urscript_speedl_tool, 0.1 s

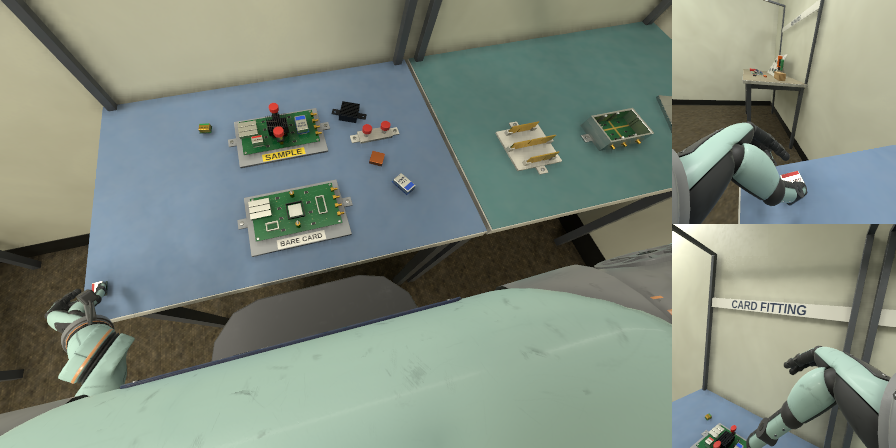R 176 138 386, -74 68 5, -28 -37 89, 81, tips 13 -10 103, 18 89 104, 3 90 105. L -482 570 94, -22 61 76, 96 0 28, 21, tips 13 -15 104, 13 -60 105, 5 -37 62. Base. Head -14 63. Camera 610, 1 92 39, 100 -2 0

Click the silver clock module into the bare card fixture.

speedl(in_tool([0.000, 0.000, 0.000, 0.00, 0.00, 0.00]), a=5) # right
rq_move(0) # right
set_thumb([0.000, 0.000, 0.000]) # right
set_index([0.000, 0.000, 0.000]) # right
set_middle([0.000, 0.000, 0.000]) # right
speedl(in_tool([-0.017, -0.003, 0.035, 0.00, 0.00, 0.00]), a=5) # left
rq_move(190) # left
set_thumb([0.000, 0.000, 0.000]) # left
set_index([0.000, 0.000, 0.000]) # left
set_middle([0.000, 0.000, 0.000]) # left
set_base([0.000, 0.000, 0.00])
set_head([0.00, 0.00])
